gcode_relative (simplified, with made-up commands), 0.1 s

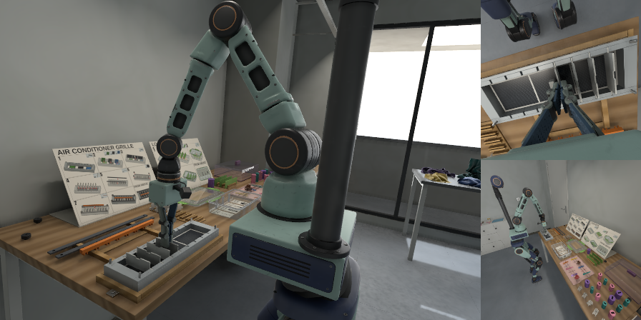R 366 44 826, 0 0 -100, 0 100 0, 2. Base. Camera -138 610 1211, 44 -88 -17, -88 -46 8

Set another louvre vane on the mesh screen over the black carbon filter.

G91 G1 X0.0 Y0.0 Z0.0 A0.0 B0.0 C0.0 S17.4
